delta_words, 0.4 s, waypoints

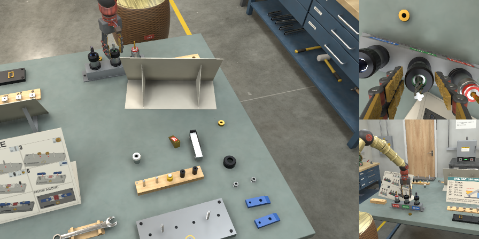R -274 1018 1274, 0 100 0, 81 0 58, 57. Base. Camera 1146, 3 76 64, 100 -4 0

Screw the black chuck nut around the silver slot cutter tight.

R down 1 ccw 55 B500500500
